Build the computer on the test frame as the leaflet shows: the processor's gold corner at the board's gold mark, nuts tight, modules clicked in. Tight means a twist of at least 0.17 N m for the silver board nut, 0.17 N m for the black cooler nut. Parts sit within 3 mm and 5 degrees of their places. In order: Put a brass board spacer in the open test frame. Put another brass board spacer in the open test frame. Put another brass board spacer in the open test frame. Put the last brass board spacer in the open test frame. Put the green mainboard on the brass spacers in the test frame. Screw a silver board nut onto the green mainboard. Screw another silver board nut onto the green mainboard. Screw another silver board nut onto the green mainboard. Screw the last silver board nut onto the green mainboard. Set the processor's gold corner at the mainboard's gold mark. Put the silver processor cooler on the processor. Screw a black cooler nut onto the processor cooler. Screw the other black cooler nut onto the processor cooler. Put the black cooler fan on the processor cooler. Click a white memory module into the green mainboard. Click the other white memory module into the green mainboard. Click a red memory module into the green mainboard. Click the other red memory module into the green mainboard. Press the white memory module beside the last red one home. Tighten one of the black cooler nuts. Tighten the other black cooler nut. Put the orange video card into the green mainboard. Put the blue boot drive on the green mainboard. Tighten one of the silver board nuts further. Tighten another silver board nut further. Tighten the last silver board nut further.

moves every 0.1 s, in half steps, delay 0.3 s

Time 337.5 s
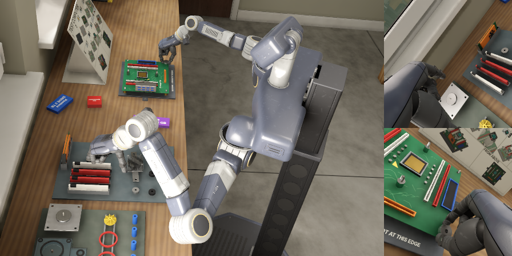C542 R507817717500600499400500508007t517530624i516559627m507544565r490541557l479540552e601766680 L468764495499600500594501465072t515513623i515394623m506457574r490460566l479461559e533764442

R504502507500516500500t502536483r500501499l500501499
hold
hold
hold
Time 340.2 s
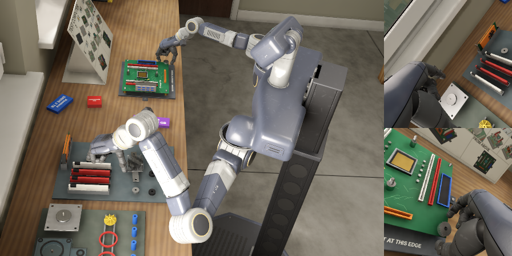C542 R508817718500600500402500521025t515520624i515576625m506543573r490540565l479540557e603764681 L468764496499600500594501465072t515513623i515394623m506457574r490460566l479461559e532764442

R502490499
R502484499
R502482499
R502484499
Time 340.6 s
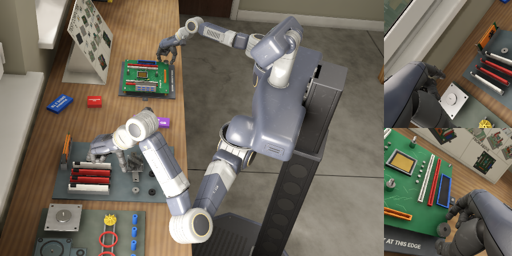C542 R507816718500600500402500521023t515520624i515574626m506543574r490540566l478539559e603763681 L468764496499600500594501465072t515513623i515394623m506457574r490460566l479461559e533764442

hold
hold
hold
hold
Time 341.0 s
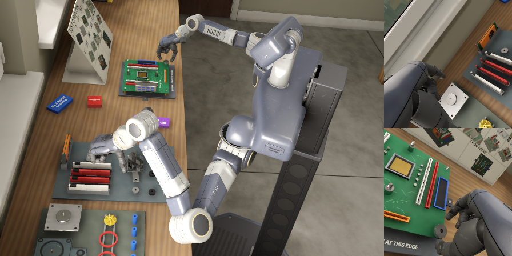C542 R507813718500600500402500521023t515520624i515574626m506543574r490540566l478539559e603762681 L468764496499600500594501465072t515513623i515394623m506457574r490460566l479461559e533764442

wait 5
R503502498500488500500t500503500i500496500
R506506498500476500500t502514497i502485497m500500498r500500498l501500499
R504510499500476500500t500503499i500495499m501500500r499500500l501500500
R503512501500480500500t501516497i502484496m500500498r500500498l500500499
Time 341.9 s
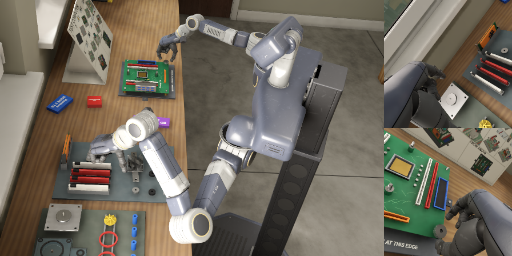C542 R508813718501600500402500517022t515521624i515573626m506543574r490540566l478539559e603763681 L468764496499600500594501465072t515513623i515394623m506457574r490460566l479461559e533764442

R503512501500488500500t499495502i499506502m500500501r500500501l500500501
R502512499i499506502
R504512499t499492502i498508502
hold
